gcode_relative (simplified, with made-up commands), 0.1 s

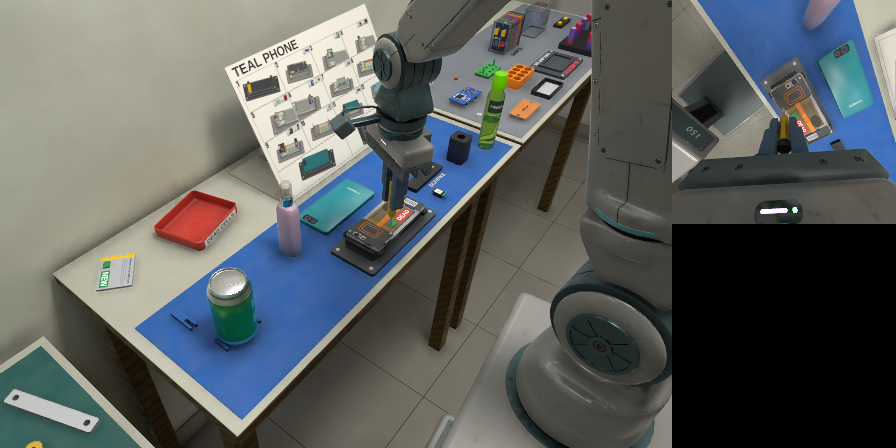R 391 -144 853, 1 1 -100, 85 -53 0, 14. Base. Camera 120 431 1359, 41 -62 -67, -84 -55 0

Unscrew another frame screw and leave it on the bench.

G91 G1 X-0.3 Y0.3 Z0.0 A0.1 B0.1 C12.2 S0.0
